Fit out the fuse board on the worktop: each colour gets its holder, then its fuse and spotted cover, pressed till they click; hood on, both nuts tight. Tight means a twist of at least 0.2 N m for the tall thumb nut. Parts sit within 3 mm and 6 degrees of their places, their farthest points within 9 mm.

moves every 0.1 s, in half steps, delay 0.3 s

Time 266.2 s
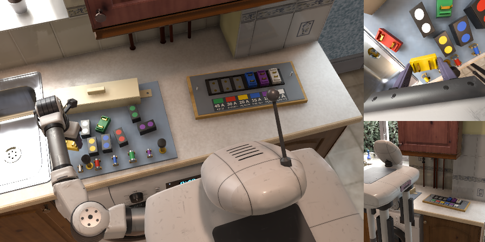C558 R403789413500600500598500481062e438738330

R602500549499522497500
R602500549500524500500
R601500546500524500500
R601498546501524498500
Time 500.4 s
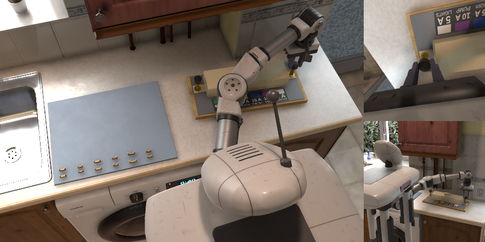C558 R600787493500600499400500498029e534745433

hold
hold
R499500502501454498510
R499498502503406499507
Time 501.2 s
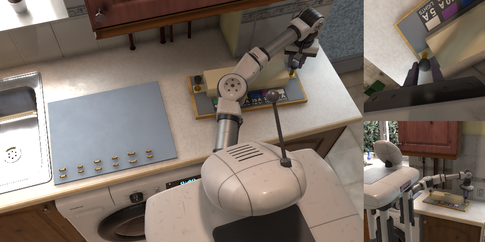C558 R599787493500600500400500493034e534744433

R503500499500388500500
R500500500498388499500
R500500500498388499500
R500500500500388500500
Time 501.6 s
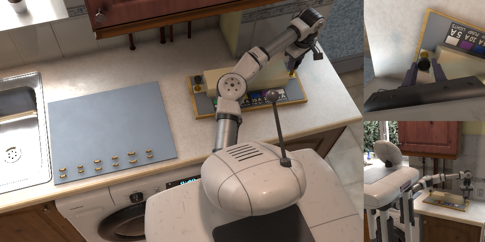C558 R599787493500600501438501421036e534743433

R500500500500390500500
R500500500500390500500
R500500500499388502500
R501500498497388501500
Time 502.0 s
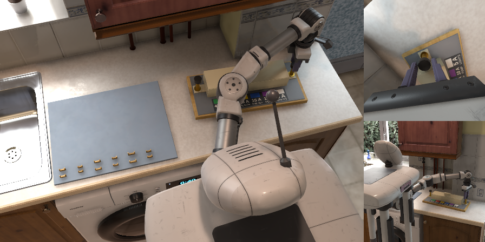C558 R599787493499600501518501402036e534742433

R501500498500388500500
R500500500500388500500
R500500500500390500500
R500500500500390500500
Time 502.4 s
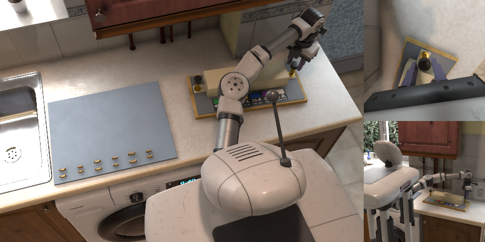C558 R599787493499600500579501439036e535741433

R500500500500388500500
R500500500498388499500
R500500500498388499500
R500500500499388502500
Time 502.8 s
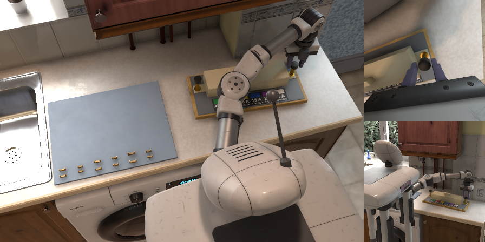C558 R599787493500600500596501528036e535740432

R500500500499390502500
R500500500500404500487
R500500500500482500500
R500500500500566500500
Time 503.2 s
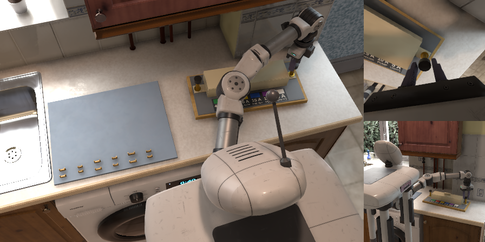C558 R599787493500600499552501585036e535739432

R500500500500604500500
R500502500500610500500
R501502498500612500500
R501502498500612500500
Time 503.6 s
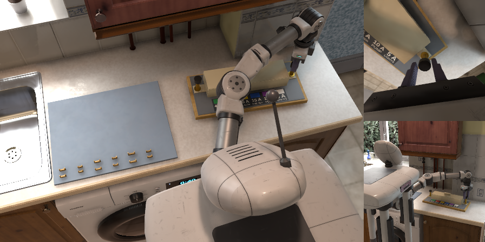C558 R599787494500600500548500588029e535739432

R499502497500612500500
R498502499501612498500
R498502499501612498500
R498502499501610498500
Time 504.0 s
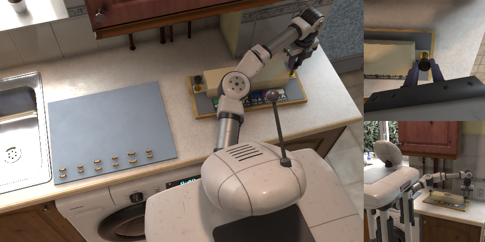C558 R600787494499600499594501533029e535740432

R498502499501610498500
R498500499500612500500
R498500499500612500500
R498500499500612500500
